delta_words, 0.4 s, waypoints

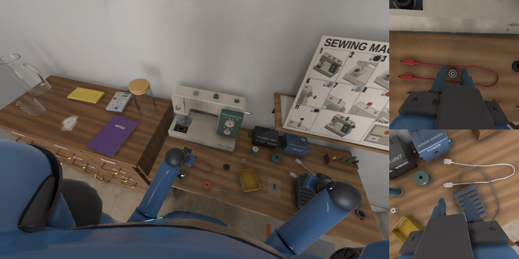R 482 649 192, 27 87 42, 85 0 -53, 44. L -26 720 341, 21 88 42, 89 0 -45, 36. Base. Camera 757, 0 81 59, 100 0 0

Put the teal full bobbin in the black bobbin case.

L right 2 down 11 away 2 tipaway 0 B501500501
